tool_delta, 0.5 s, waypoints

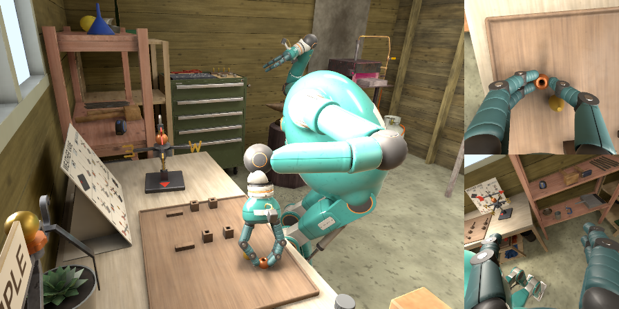R 196 164 1566, -82 50 -29, -21 21 95, 126, tips 0 -75 146, 12 74 147, -12 74 147. L 85 497 581, 7 94 -35, -98 0 -19, 17, tips 0 19 145, 12 -13 146, -12 -17 146. Base. Camera 525, 1 37 93, 100 -2 0

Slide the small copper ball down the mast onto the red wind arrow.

L502511434487500506485t500494498i500506498m500505499 B500500500
